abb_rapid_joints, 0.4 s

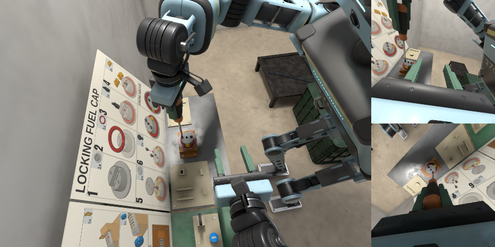R joints 143 4 -86 60 -76 104 -95, 580 -8 207, 0 0 -100, 45 89 1, 29. L joints 82 54 -36 118 -54 57 -45, 460 117 171, -1 -97 -25, -100 1 1, 54. Torso joints 289. Base. Camera 558 311 649, 0 -53 -85, -99 11 -7
T_ROB_R: MoveAbsJ [143.5,3.9,-85.7,59.6,-76.1,103.9,-95.2], vmax, fine, tool0;
T_ROB_R: g_MoveTo 28.8;
T_ROB_L: MoveAbsJ [82.3,54.1,-36.1,117.6,-54.3,56.9,-45.1], vmax, fine, tool0;
T_ROB_L: g_MoveTo 54.0;
Set_torso [288.7];
Set_base [0.0,0.0,0.0];

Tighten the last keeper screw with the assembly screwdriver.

T_ROB_R: MoveAbsJ [142.8,3.5,-84.1,59.3,-77.5,104.9,-116.8], vmax, fine, tool0;
T_ROB_R: g_MoveTo 0.0;
T_ROB_L: MoveAbsJ [82.2,54.1,-36.1,117.5,-54.2,57.0,-45.2], vmax, fine, tool0;
Set_base [-0.1,0.0,0.0];
